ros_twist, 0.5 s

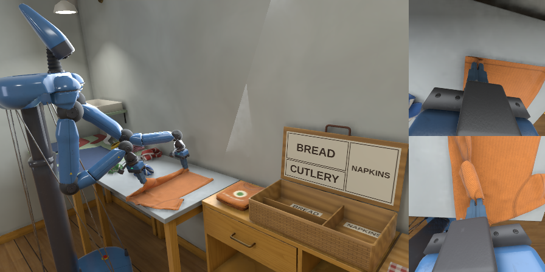R 373 -152 893, 31 8 -95, 62 -77 13, 3. L 678 54 844, 17 1 -98, 40 -92 6, 3. Base. Camera 213 -1698 1547, 32 91 -27, 93 -35 -7

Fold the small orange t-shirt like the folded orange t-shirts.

right_twist: {linear: {x: 0.039, y: -0.076, z: -0.100}, angular: {x: -0.16, y: 0.34, z: 0.31}}
right_gripper: {position: 0.002}
left_twist: {linear: {x: 0.008, y: -0.020, z: -0.027}, angular: {x: 0.09, y: 0.02, z: 0.02}}
left_gripper: {position: 0.000}
cmd_vel: {linear: {x: 0.000, y: 0.000}, angular: {z: 0.000}}
